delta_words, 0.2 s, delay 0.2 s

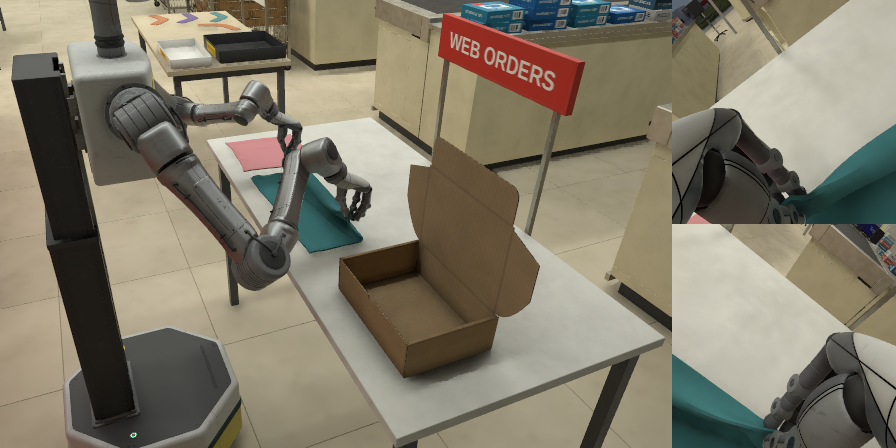R 71 805 1378, 1 100 1, 90 -1 45, 0, tips 16 35 134, 24 50 134, 6 52 136, -11 51 132. L -129 804 1777, 1 100 1, -90 1 -45, 1, tips 16 -36 135, 27 -52 135, 6 -53 137, -11 -52 131. Base. Camera 1696, 2 52 85, 100 -3 0

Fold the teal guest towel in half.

R left 67 down 34 near 31 tipleft 1t502520493i497490495m500493496 L left 66 down 34 near 31 tipleft 1 close 1t503476492i495511495m499508495 B500500500
